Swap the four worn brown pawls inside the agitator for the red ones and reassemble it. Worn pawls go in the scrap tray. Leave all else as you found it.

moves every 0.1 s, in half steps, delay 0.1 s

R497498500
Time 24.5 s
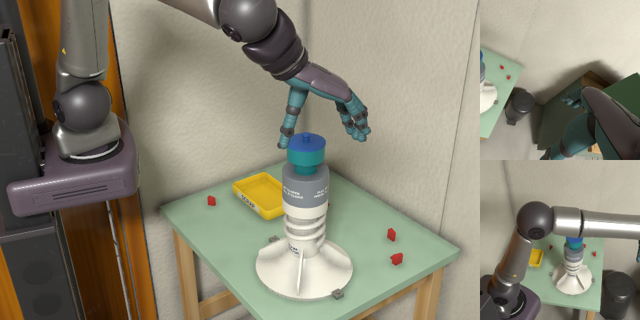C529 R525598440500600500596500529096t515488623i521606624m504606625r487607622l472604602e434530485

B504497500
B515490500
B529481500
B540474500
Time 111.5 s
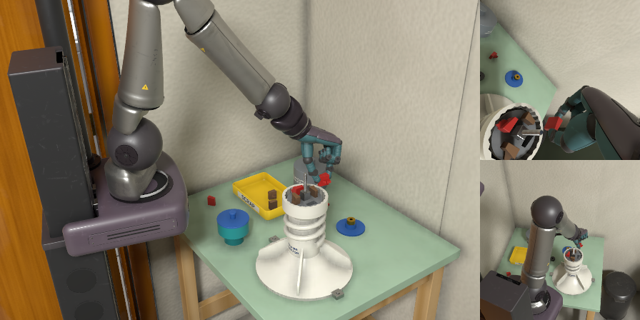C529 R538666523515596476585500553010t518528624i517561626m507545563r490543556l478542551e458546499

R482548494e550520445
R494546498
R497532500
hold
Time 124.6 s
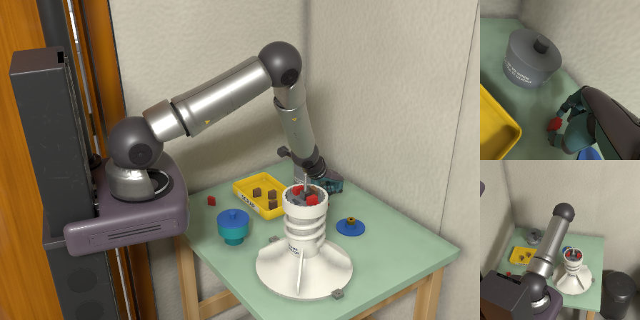C529 R551729593500600499568500573016t515525624i515567626m506544574r490540566l479539560e515601531

Rt500504500i501493500
Rt500501500i501497499
Rt500509498i501491497m500500499r500500499l500500499
R498500499t501517495i502484494m500500497r500500497l500500497
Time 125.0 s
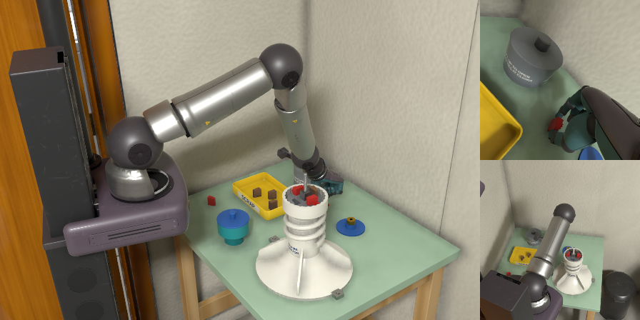C529 R551729593500600499568500573012t515526625i516562626m506544574r490540566l479539560e515601530

Rt502521493i503480492
Rm500500497r500500497
Rt502521493i504479492m500500497r500500497l501501498
R498494499t502521494m500500497l501501498
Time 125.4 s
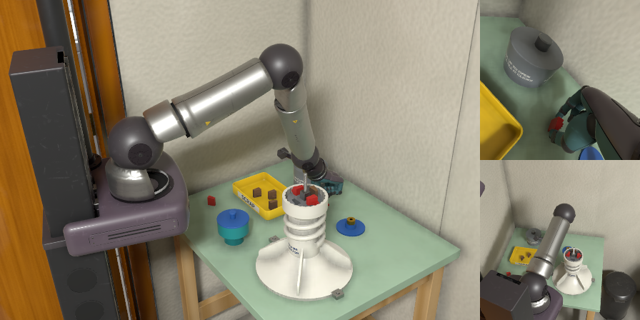C529 R551730593500600499568500573010t515528624i515561625m506544571r490540563l479539557e515602531

R500476497t502520494m500500497r500500497l501501498
R498450496502500501500m500500497r500500497l500500498
R493412490502504504500
R482380480501508508500t503521494m500500497r499501498l500500498
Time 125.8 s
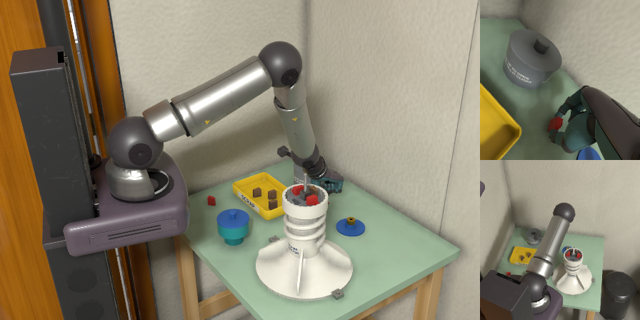C529 R551726593500600500568500573010t515528624i517561626m506544567r491540559l479540554e513596530

R470358463501514513500
R456350448498518516500m500500497r499501498l500501498
R443352432500522520500
R437356420501524523500
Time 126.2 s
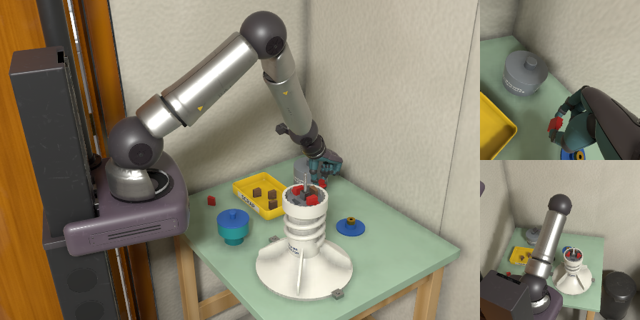C529 R547707588495600500572504569010t515528624i517561626m506544565r490541557l479541552e504580529

R432364407502528524500m500501499r500502499l500501499
R429372400502530524500e362388462
R425380392504536522500
R424386386505540521500
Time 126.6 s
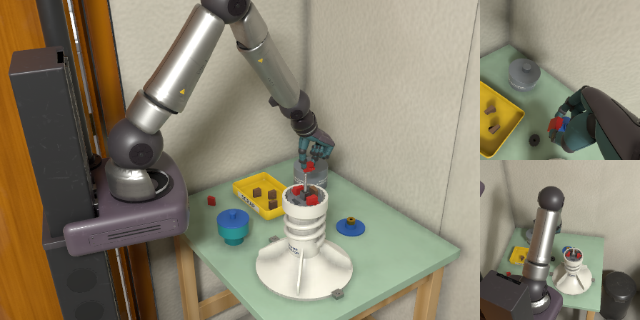C529 R537686575484599503580512558010t515528624i517561626m506545563r490542556l478542551e485560523

R424392376506548519500
R427400369506556516500
R434414366503566512500t504521493i502480492
R443428368503572507500
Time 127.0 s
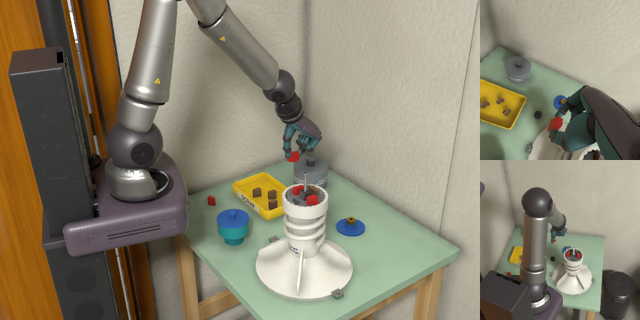C529 R524667555475596512592519535010t515528624i517561626m506545563r490543556l478542551e455546513

R458448384500572503500
R471466400496570499500
R484480420492566497500
R493490434489564495500
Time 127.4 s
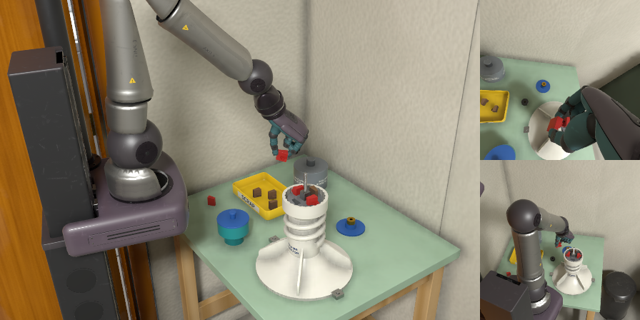C529 R517659540479596521598521503010t517528624i517561626m506545563r490543556l478542551e440544506

R503498441486564492500
R510506445481568492500
R519516450477578491500
R527526453473586490500
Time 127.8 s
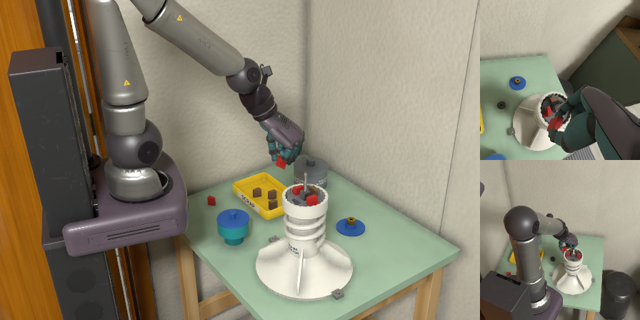C529 R517658530488597520593518468010t517528624i517561626m506545563r490543556l478542551e436544502

R535540461469590492500
R535552471469586495500
R527558483475568497500
R517558490483548500500
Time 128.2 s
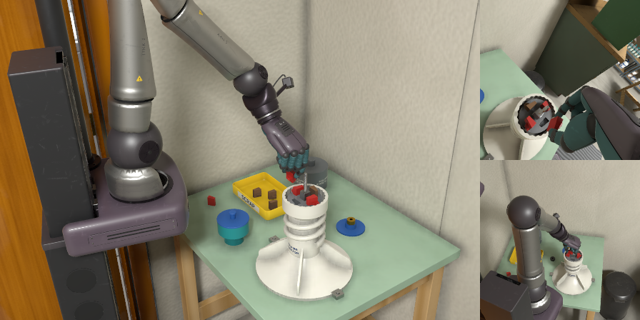C529 R522664523498600508569507428010t517528624i517561626m506545563r490543556l478542551e448545513

R506554495490526500500
R501548496
R500534497
hold
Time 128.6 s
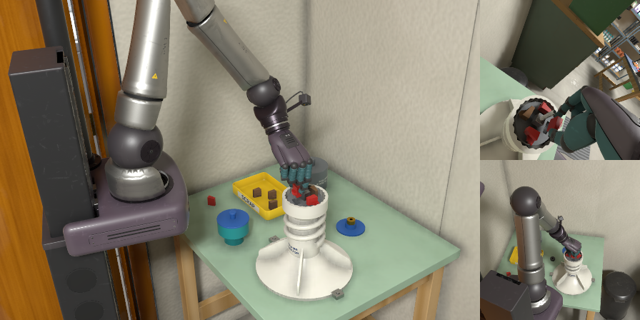C529 R524673522499600500553501415010t517528624i517561626m506545563r490543556l478542551e459549525

hold
hold
hold
R495500496500502500500
R495502496497504500500
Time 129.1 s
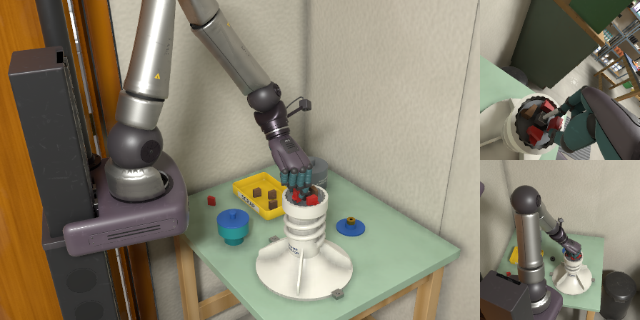C529 R524675522499600500552501415010t517528624i517561626m506545563r490543556l478542551e461550527

R494504498
R497508498
R498510499500502500500
R498512499
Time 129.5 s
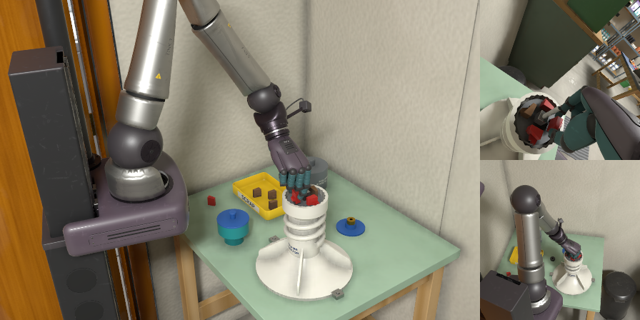C529 R524676521499600499551500414010t517528624i517561626m506545563r490543556l478542551e462551528

R498512499
R498512499
Rt504520494
R498504496
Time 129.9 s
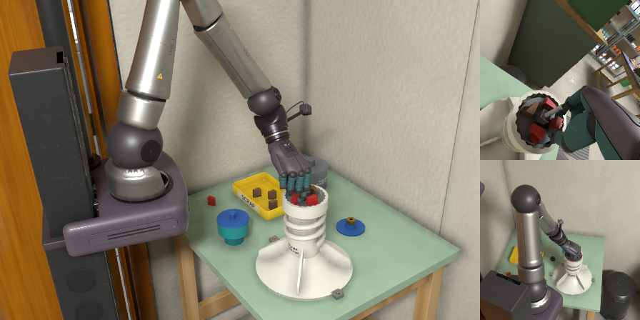C529 R524678522499600499550500414010t517528624i517561626m506545563r490543556l478542551e463552530

hold
hold
hold
Rt501516495i501485495
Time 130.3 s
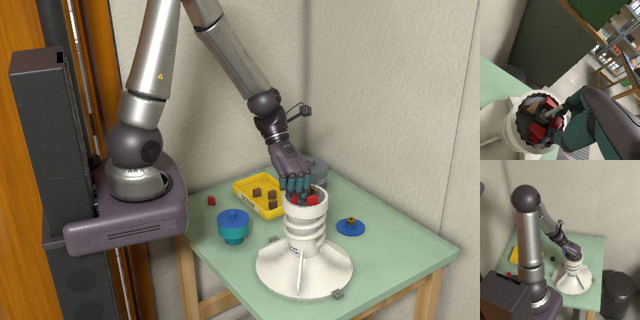C529 R524679521499600499550500414010t519528624i517561626m506545563r490543556l478542551e464552530

R498498499t500505499i500495499
R498496499t500499500i500501500
R498492499t500497500i500503500
R498478499t500495500i500505500
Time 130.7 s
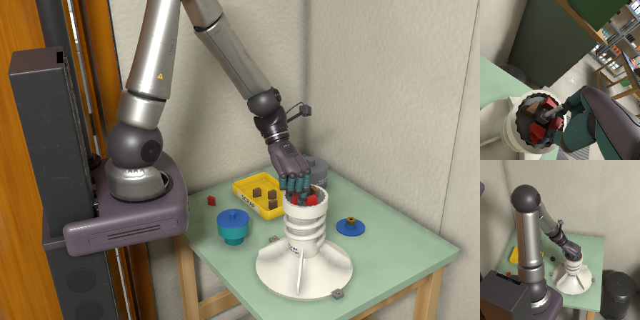C529 R523678521499600499550500414012t519527625i517563626m506545563r490543556l478542551e464552530

R501458498t498492500i499510500m500499505r500500503l501498502
R504432501t498496500i499508500m500498507r500499504l500499503
R509414504499500502500t498499500i499504500m500498507r500498507l501498506
R524408518489502509500t498501500m500500506r500499504l500499503
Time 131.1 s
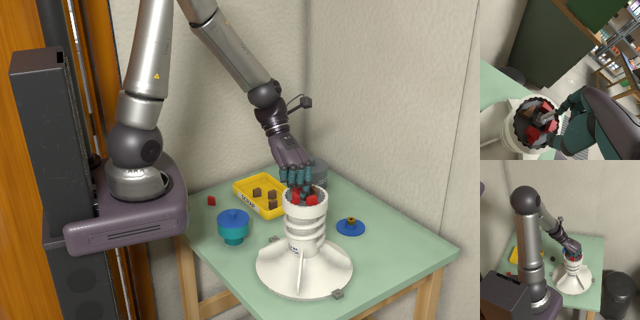C529 R524672522499600499550500414022t517520625i516572626m506543568r490542559l478541553e460550527

R541416529478502521500m500500505r500500504l501498503
R555452537468502538500r500500502l501499503
R561496539463500552500m500500502r500500502
R554544531468496561500r500500502l500500502
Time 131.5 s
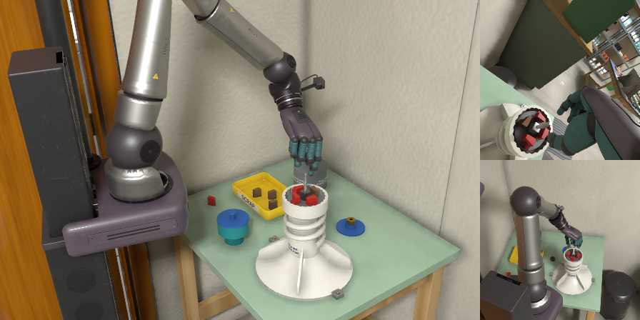C529 R530660526487598487550495413021t515521625i516572626m506543574r490541564l479539558e459549525

R542576520476494561500
R525584510487496545500r500499501
R512574501494498525500r500499501
R503560500
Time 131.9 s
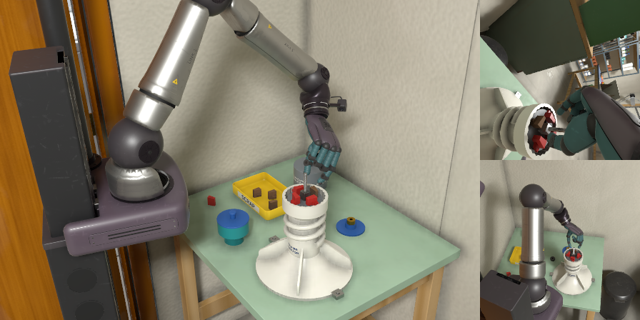C529 R536671529458587474553499415021t515521625i516572626m506543574r490540566l479539559e481564539

R500548497e529526511
R500534497
R500518497
hold
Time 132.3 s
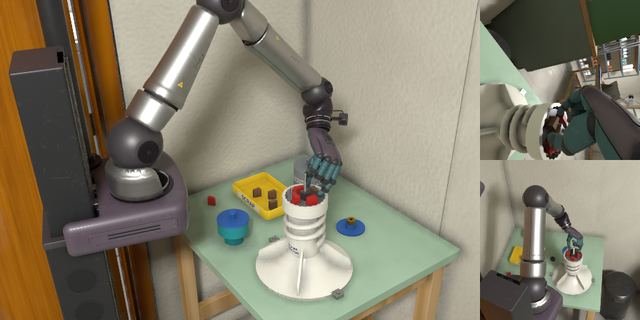C529 R536677529457586473553500415021t515521625i516572626m506543574r490540566l479539559e484567541

hold
hold
R498500499t499506500i499493500
R500502497
R500504497500502500500t500505500i500492499
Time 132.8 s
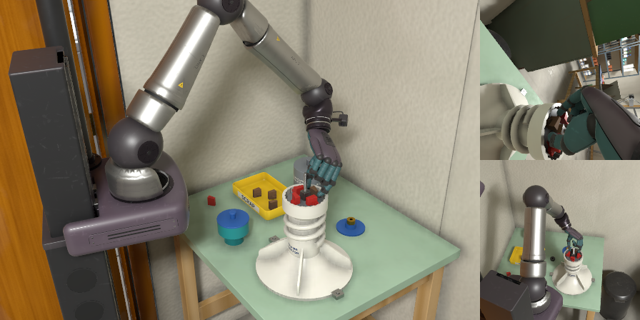C529 R536678529457587474553500415017t515524625i515569626m506543574r490540566l479539559e484568541

R500504497t500505500i501492499
Rt500505500i501493500
R498502499t500501500i500498500
Rt501508497i501492497m500500499r500500499
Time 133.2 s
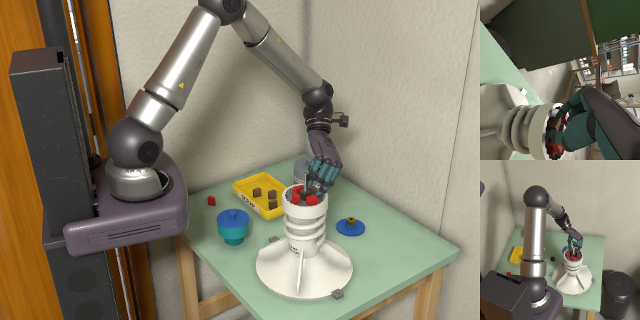C529 R536678529457587474552500415011t514528625i515563626m506543574r490540566l479539559e485568541

Rt502516495i502484494m500500497r500500497l501501498
Rt502520493i503480492
Rm500500497r500500497l501501497
Rt503520494m500500497r500500497
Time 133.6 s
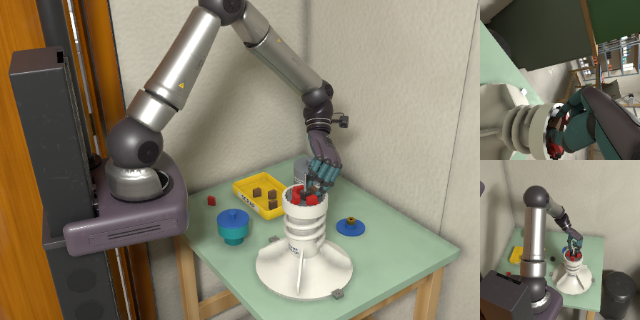C529 R536679529457587474552500415009t515529624i515562625m506543572r490540563l479540557e485568541

Rm500500497l500500498
R500496497m500500497r500500497l500500498
R500482497
R500466497m500500497r500501497l500501498
R498452499
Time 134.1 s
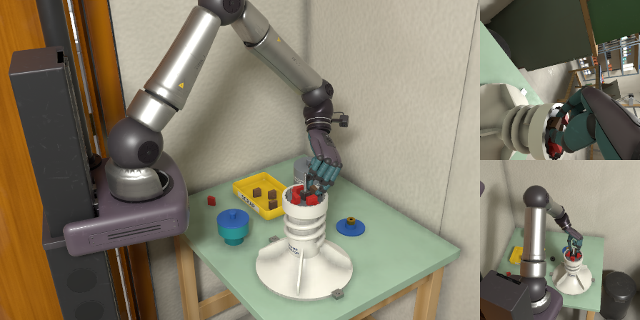C529 R536677529457586474552500415009t515529624i515562625m507544567r490540559l479540554e484567541

R498448499500496500500t502520494m500500497r500501498l500501498
R496456505504482498500
R495466514508464496500m500501498r500501498l500501498
R492472529514442495500
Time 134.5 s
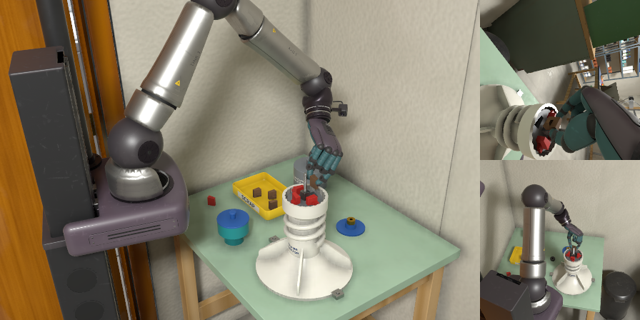C529 R536671529459587473556500417009t515529624i515562625m507544565r490541557l478541552e481564539

R488474543517424493500
R486474557521412495500m500501499r499502499
R482474566522406496500
R480476572522402501500
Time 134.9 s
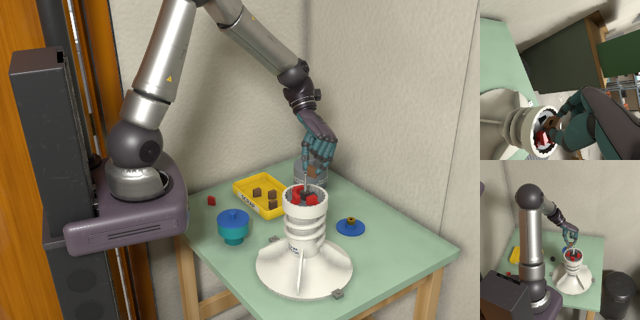C529 R535667536473591467584505445010t515529624i515562625m507545563r490543556l478542551e471556534

R478480578520402502500
R476484581518402503500
R474488587516402504500
R472494591513402507500
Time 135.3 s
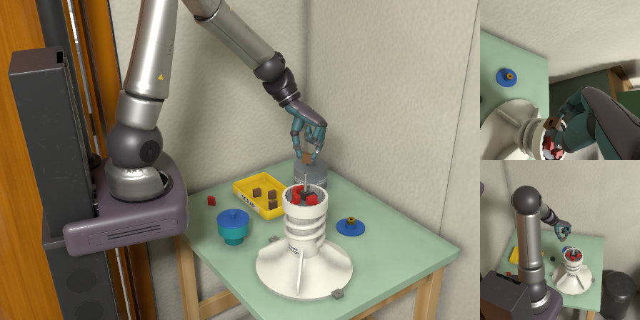C529 R533664548490594467599509496010t515529624i515562625m507546563r490543556l478542551e461550526

R471498592510402507500
R468504595506400505500
R466510599505400504500
R462518601502400501500
